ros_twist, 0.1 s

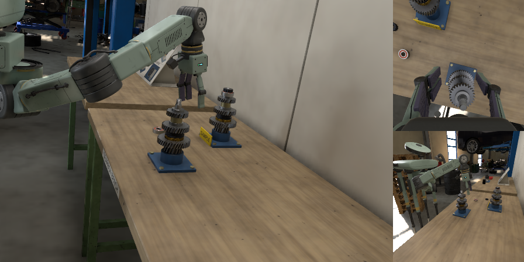R 739 -19 206, 17 8 -98, 39 -92 -1, 76. Base. Camera 458 -1205 496, 24 92 -30, 97 -21 14

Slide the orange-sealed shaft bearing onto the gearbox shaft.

twist: {linear: {x: -0.033, y: 0.191, z: -0.091}, angular: {x: -0.02, y: 0.06, z: 0.18}}
gripper: {position: 0.065}
cmd_vel: {linear: {x: 0.000, y: 0.000}, angular: {z: 0.00}}
